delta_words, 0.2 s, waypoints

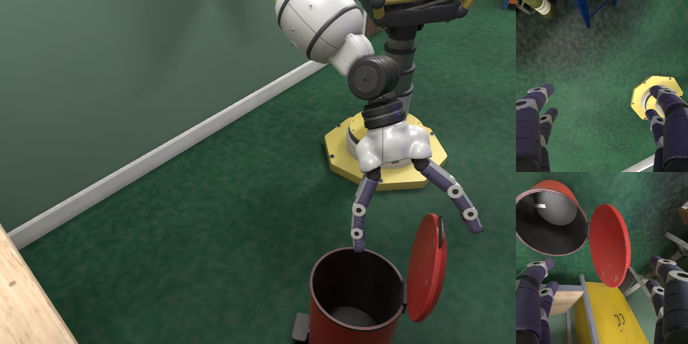R 286 654 539, 23 83 -51, 94 -32 -11, 202, tips 29 -117 235, 29 116 235, -29 117 235, -29 -116 235. L 1215 435 1223, 0 100 0, -100 0 -7, 202, tips 29 117 235, 29 -117 234, -29 -117 234, -29 117 234. Camera 1238, -5 65 76, 100 8 0

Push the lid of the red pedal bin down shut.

R right 7 down 38 near 25 tipnear 1t500500500i500500500m500500500r500500500 L right 0 tipaway 0
